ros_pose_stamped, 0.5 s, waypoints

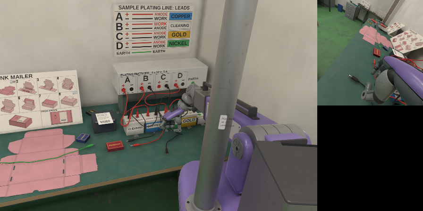R 580 221 93, -13 -5 -99, -10 99 -4, 10, tips 17 28 104, 17 69 106, 6 36 87, -8 32 79, -18 32 70. Base. Camera -518 303 819, 88 -1 -47, 2 -100 5
pose: {position: {x: 0.5797, y: 0.2208, z: 0.0931}, orientation: {x: 0.048, y: -0.996, z: 0.022, w: 0.068}}
gripper: {position: 0.0096}
thumb: {thumb_x: 0.0174, thumb_y: 0.0281, thumb_z: 0.1039}
index: {index_x: 0.0173, index_y: 0.0690, index_z: 0.1055}
middle: {middle_x: 0.0060, middle_y: 0.0364, middle_z: 0.0868}
ring: {ring_x: -0.0084, ring_y: 0.0316, ring_z: 0.0785}
little: {little_x: -0.0178, little_y: 0.0322, little_z: 0.0700}
base: {forward: 0.0000, left: 0.0000, turn_left: 0.000}

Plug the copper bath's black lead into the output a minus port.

pose: {position: {x: 0.5645, y: 0.2517, z: 0.0316}, orientation: {x: 0.139, y: -0.984, z: 0.033, w: 0.107}}
gripper: {position: 0.0065}
thumb: {thumb_x: 0.0173, thumb_y: 0.0287, thumb_z: 0.1036}
index: {index_x: 0.0182, index_y: 0.0624, index_z: 0.1040}
middle: {middle_x: 0.0059, middle_y: 0.0367, middle_z: 0.0864}
ring: {ring_x: -0.0088, ring_y: 0.0308, ring_z: 0.0772}
little: {little_x: -0.0176, little_y: 0.0324, little_z: 0.0706}
base: {forward: -0.0001, left: 0.0000, turn_left: 0.000}
